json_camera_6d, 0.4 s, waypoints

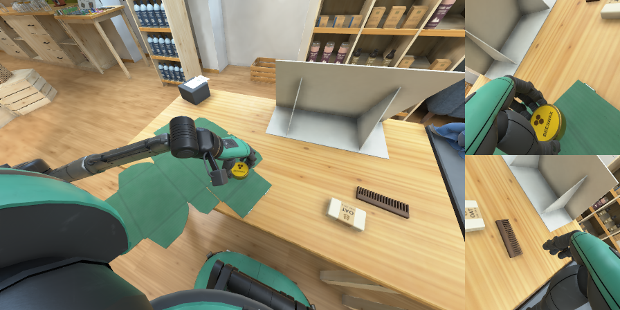R 480 130 232, 10 60 80, -13 -79 61, 96, tips 15 -12 123, 21 106 124, 4 106 125, -13 107 122, -28 104 102. L 22 44 470, 10 60 80, -85 47 -25, 50, tips 15 -14 125, 21 -80 125, 4 -79 125, -13 -73 121, -28 -77 109. Base. Head 24 40. Camera 471, -9 -60 -79
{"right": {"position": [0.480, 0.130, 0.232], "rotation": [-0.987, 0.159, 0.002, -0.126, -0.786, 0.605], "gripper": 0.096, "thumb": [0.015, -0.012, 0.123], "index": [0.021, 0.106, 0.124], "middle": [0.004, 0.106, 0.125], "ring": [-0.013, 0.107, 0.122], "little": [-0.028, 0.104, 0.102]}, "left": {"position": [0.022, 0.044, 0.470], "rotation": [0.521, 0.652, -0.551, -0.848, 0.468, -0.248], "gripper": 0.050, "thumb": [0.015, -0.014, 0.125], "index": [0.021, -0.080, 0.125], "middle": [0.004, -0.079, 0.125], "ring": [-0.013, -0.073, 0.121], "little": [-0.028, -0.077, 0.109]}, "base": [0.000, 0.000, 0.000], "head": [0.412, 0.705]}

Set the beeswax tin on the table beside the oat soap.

{"right": {"position": [0.481, 0.130, 0.232], "rotation": [-0.987, 0.159, 0.001, -0.126, -0.786, 0.605], "gripper": 0.096, "thumb": [0.015, -0.012, 0.123], "index": [0.021, 0.106, 0.124], "middle": [0.004, 0.106, 0.125], "ring": [-0.013, 0.107, 0.122], "little": [-0.028, 0.104, 0.102]}, "left": {"position": [0.103, 0.090, 0.432], "rotation": [0.377, 0.717, -0.587, -0.921, 0.360, -0.151], "gripper": 0.036, "thumb": [0.016, -0.037, 0.120], "index": [0.020, -0.066, 0.123], "middle": [0.004, -0.070, 0.123], "ring": [-0.013, -0.073, 0.121], "little": [-0.028, -0.074, 0.109]}, "base": [0.000, 0.000, 0.000], "head": [0.412, 0.705]}
